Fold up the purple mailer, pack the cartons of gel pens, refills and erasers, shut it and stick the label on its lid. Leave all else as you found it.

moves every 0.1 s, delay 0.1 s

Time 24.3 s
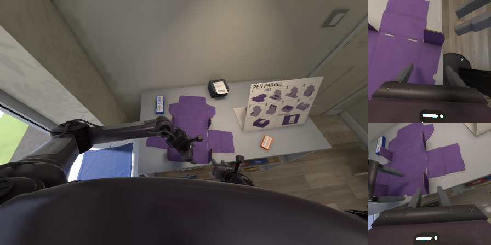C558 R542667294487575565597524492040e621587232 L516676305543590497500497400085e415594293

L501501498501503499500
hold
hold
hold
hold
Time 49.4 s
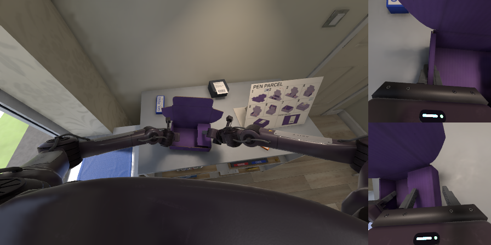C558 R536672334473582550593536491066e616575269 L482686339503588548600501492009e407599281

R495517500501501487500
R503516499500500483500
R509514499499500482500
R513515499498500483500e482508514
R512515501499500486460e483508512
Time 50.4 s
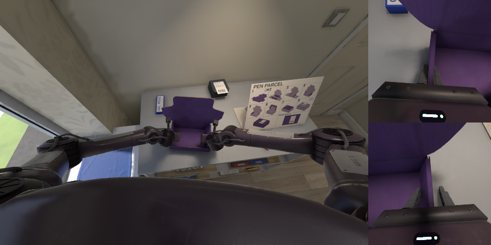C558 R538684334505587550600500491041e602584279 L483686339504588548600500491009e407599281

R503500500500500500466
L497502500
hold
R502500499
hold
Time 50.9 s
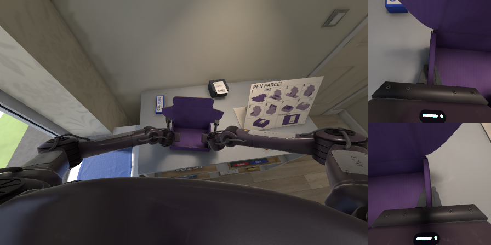C558 R539684335504586550600501491009e603584279 L483686339504588548600501492009e406599281

hold
R498505499500501500497
R498509499
R498514499
R498518499500500500508
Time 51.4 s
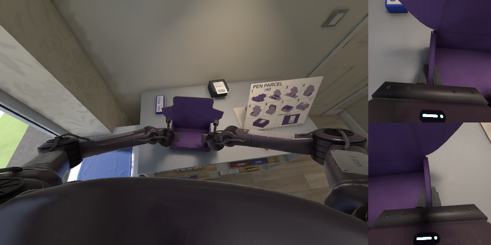C558 R539684336505586550600500491009e602584280 L483686340504588548600500492009e407599282

hold
R499511500
hold
R499509501
R498505501
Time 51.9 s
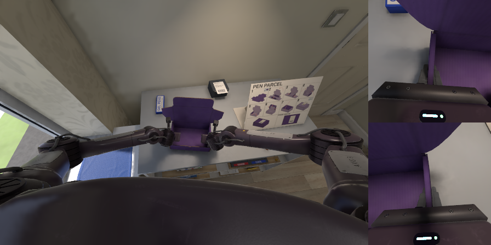C558 R539686335505587549600500491010e602585280 L483686340504587548600500492009e407599282

R498500501
R498499501
hold
hold
R498500501501501500514 L500502500502500500515
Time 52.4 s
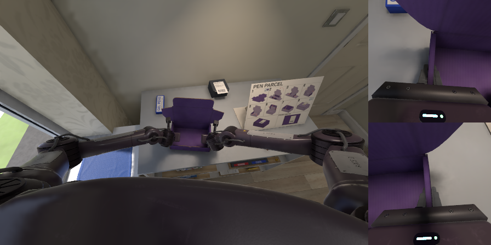C558 R539686335505587549600500491010e602585279 L483686339504587548600500492009e406599281

hold
hold
hold
hold
hold
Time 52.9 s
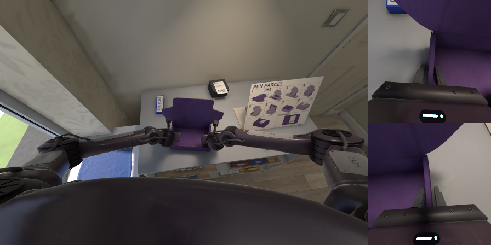C558 R539685335505587549600500491024e602585279 L483686339503587549600501492024e407599281

R498488495e504495500 L499489494
R497465485e514489495 L499465484
R499447478e519487489 L498446479
R501442476e518490488 L494440477501500499500
R512453488 L482451491
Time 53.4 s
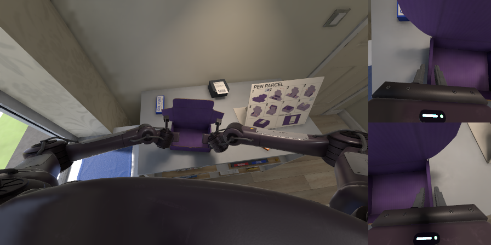C559 R538669327505587550600500490024e607581275 L482669332504587549600500492024e401597277

R530473507 L463472513
R531488515500500500500 L464488521
R516496510 L482496512
hold
hold
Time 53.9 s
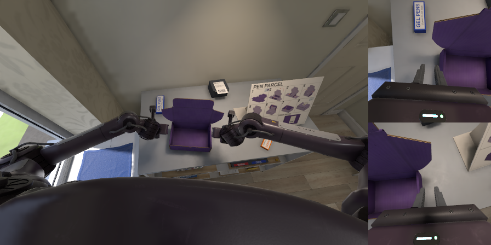C559 R549659330505587550600500490024e616575269 L469658336505587549600500492024e393593271

hold
hold
hold
L499501499
hold
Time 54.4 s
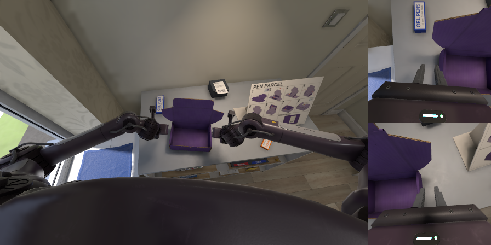C558 R549658330505586550600500490024e616575269 L469658336504587550600500492024e393593271

hold
L500499499
hold
R500499499
hold
Re500504503 L500499499e503507504
R500499499e500508503 L500498499e504514505
Re500511503 Le505519504
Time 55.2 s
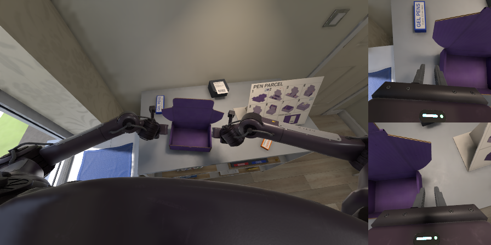C558 R549657330505586550600500491024e616574270 L469657336504587550600500492024e393593271

Re500512503 Le506520505
Re499513503 L500500499e507520506
Re499512504 Le507519506
Re499510504 Le507516506
R500500499 L500500499
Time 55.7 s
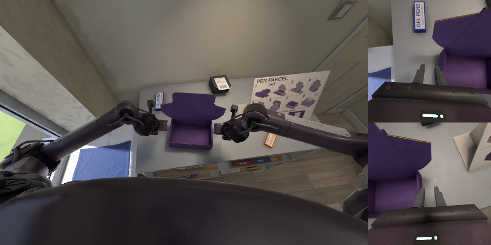C558 R549648330505586550600500491024e617571271 L469648336504587550600500492024e395594273

Re499504502 Le504506504
hold
hold
hold
hold
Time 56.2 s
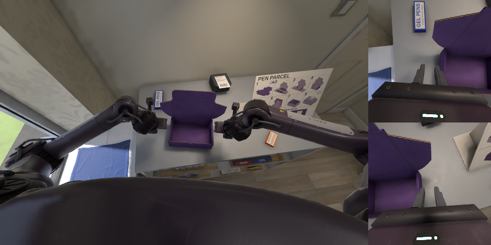C558 R549645330505586550600500491024e617570271 L469645336504587550600500492024e396594274

L477502516500499500540
L455504534500498500540
L449505543499497500540
L456506548499496500540
L471508555500496500540
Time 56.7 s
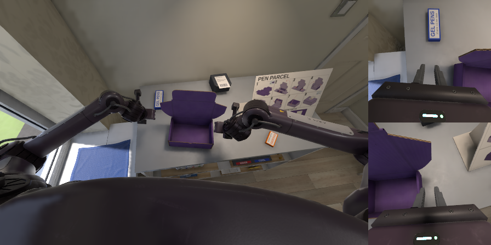C558 R549645330505586550600500490024e617570271 L452648352502587549600500496029e389588272

L487509560500496500537e523504528
L504511560499496500500
L518513559499496501500
L530518552500497501500
R500499499 L534518542500497500500
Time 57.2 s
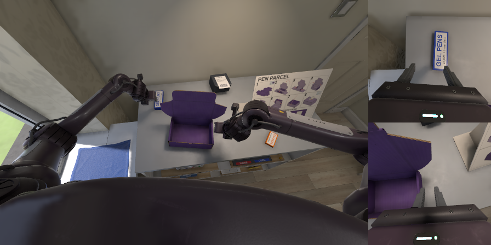C559 R549646330505587550600500490024e617571271 L451655385499588547600500503074e404590287

L523511524
L510503508
L503500500
hold
hold
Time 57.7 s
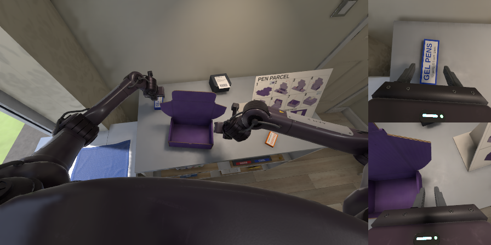C559 R549646329505586550600500491024e617571271 L459660394498588547600500505074e418591296

hold
hold
L500499498
L500504503500500500497
L499515511
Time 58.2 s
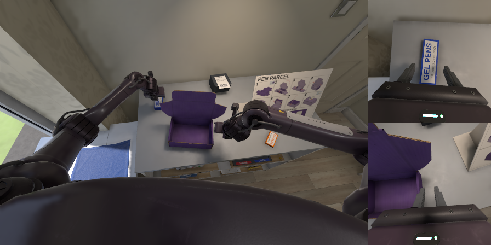C559 R549646330505586550600500490024e616571271 L459660394498588547600500505074e418591296

L500523514
L500526511
L500523505
L499515500
L499507498501500500497
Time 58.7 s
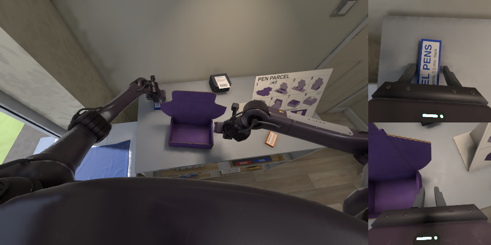C559 R549646329505587550600500490024e616571271 L459673400498589546600500505071e427591299

L500501498501500500497
L500499498500500500497
hold
L500499499500500500497
hold
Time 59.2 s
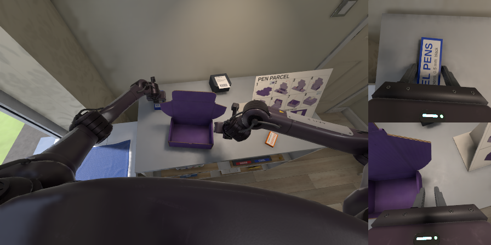C559 R549646329505586550600500490024e616571271 L459674400497588547600500505062e428591299

L500499499501500500497
hold
L499499498500500500497
hold
L500498499500500500497
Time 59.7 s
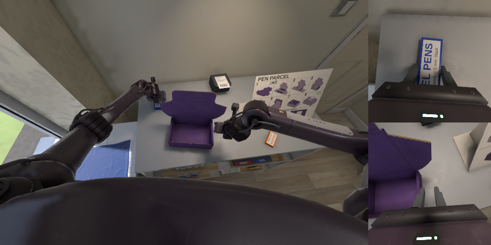C559 R549646329505586550600500490024e616571271 L459674400497588547600500505056e428591299

hold
L500499498500500500497
L500499498500500500497
L500499498500500500497
L500499498500500500497
L499499498500500500497
L499499498500500500497
L499499499500500500497
L500499499500500500497
L500499499500500500497
L496485495500503500497
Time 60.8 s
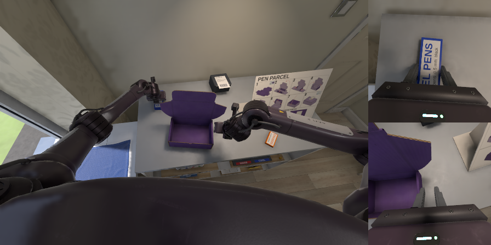C559 R549646330505586550600500490024e616571271 L459674400497588547600500505054e428591299

L490461490500507500497e469491496
L481449479500512500497
L474454464500518500497
L474467450500522500497
L480477442500524500497
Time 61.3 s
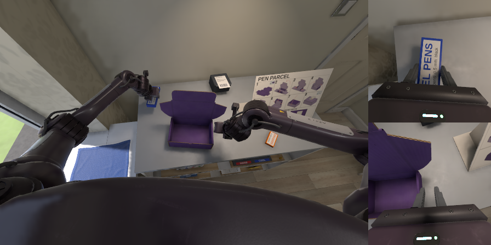C559 R549645329505587550600500491024e616570271 L452656391506588547599500487054e408588292

L486485437500524500497
L491488435500523500497e458477461
L496490434499524500497
L501490434499524500497
L512491437500524500497
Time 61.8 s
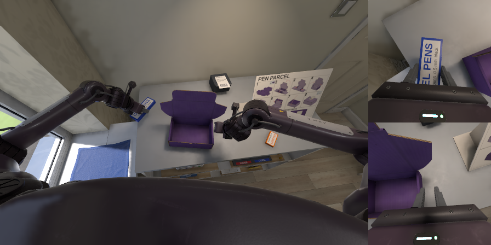C559 R549645330505586550600500490024e617571271 L445648357525588540584501445054e382577270

L527493442500524500497
L541496453499524500497
L553498467499523500497
L562500480500523500497
L565502489500523500497
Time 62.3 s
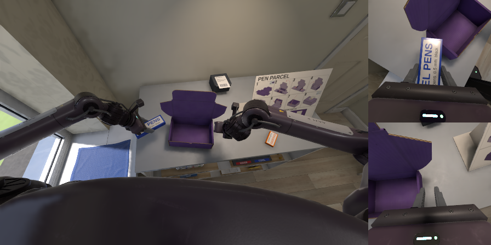C558 R549645330505586550600500490024e617571272 L462645330540588524551500414054e379573265

L565504497500523500497e542531544
L565505502500523500500
L563505505500523500500
L562505506500522500500
L548503504500517500500
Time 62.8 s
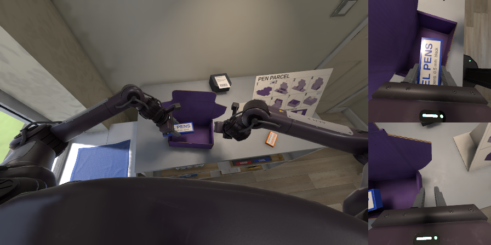C559 R549645330505587550600500490024e616571271 L497648329546589504509500400054e402589287

L523501501501509500500
L505499500
L499499499500500499497
L499499499500499499497
L499499499500499500497
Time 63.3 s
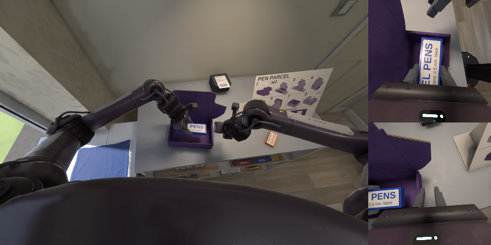C559 R549645330505586550600500490024e616571271 L510649330546589497492500400054e415590295

L500499499500500500497
L500499499500500500497
L499499499500500500497
L499499499500500500497
L499499499500500499497
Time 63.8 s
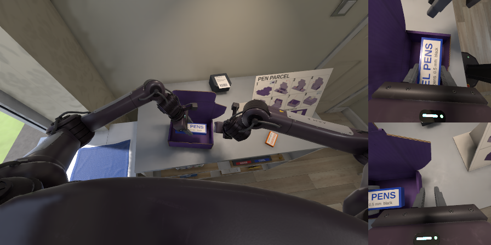C559 R549645330505587550600500490024e616571271 L510649330546589497492500400054e415590295

L499499499500500499497
L499499499500500500497
L500510499500500500497
L500530499500501500497
L499545499
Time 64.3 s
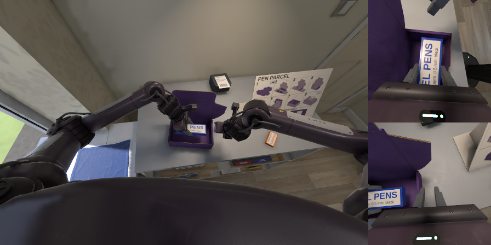C559 R549645330505586550600500490024e616571271 L510653330547588496492500400054e415591295

L499548500
L499538499
L499520499
L499507499501500500517
L499501499
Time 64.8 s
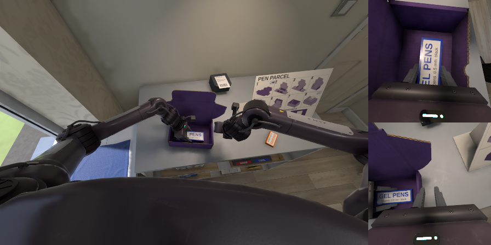C559 R549645330505586550600500490024e616570271 L510673330547588496491500400054e418597291

hold
hold
hold
hold
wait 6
R526499487500500500534 L499474499
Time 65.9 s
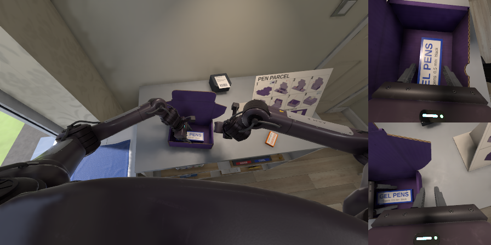C559 R549645330505586550600500490024e616571271 L510673330547588496491500400071e418597291

R552499476499499500500 L497450498500499500500
R562499470 L488445494500498502500
R561499470500499500500 L476452490499496504500e478474507
R560499472500499500500 L461465488498491509500e472465507
R559499473 L449478487497486513500e471461505
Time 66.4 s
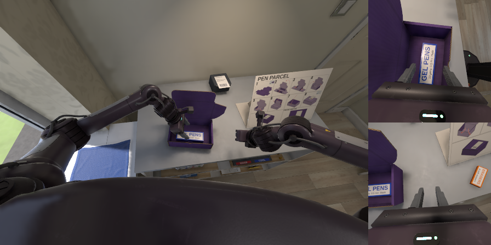C558 R573646318504587549600500492038e630558243 L504651329544590498495500400071e409589293

R559500473499499500500 L444485491496484515500e474460504
R560499473 L443485497496484515500e481459505
R561499473500499500500 L444484504497484516500e485459505
R560500473500499500500 L444484508497484516500e489460504
R560500472499499500500e490483474 L444484509497485514500e491461502
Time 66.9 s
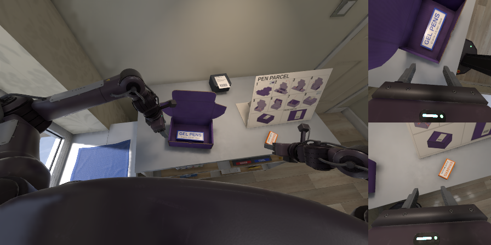C558 R607646303503588548600500493058e629539213 L475641327518598502525498403071e397567295

R559499472499499500500e491488480 L448484509497487512500e492465500
R559499472499499500500e493490486 L467490505498492508500e496480500
R555500474 L488496501
R533499484
R510499494
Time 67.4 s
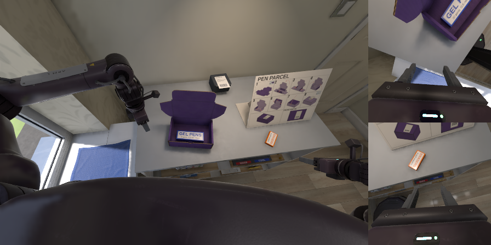C558 R640646289502588547600501495058e624532203 L454635330500600500543500410071e393553295

R499499499500500499500
hold
L499500499
hold
hold
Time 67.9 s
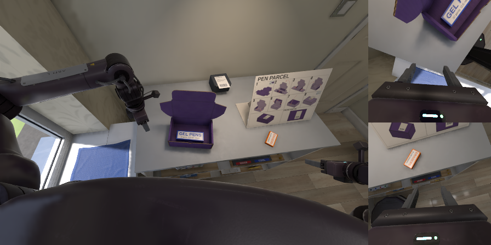C558 R643646287502588547600500496058e624531202 L455635330500600500543500410071e393553295

R499500500
R498499500
hold
hold
hold
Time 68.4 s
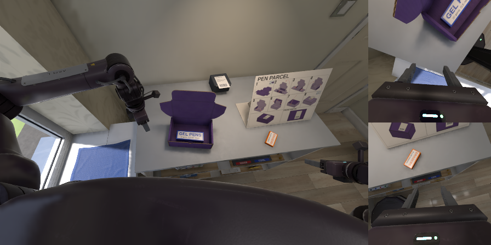C558 R643646287502588547600500495058e624532202 L455635330500600500543500410071e393553295

hold
B498497502
B497494505
B495491508
B493488510
B491484512
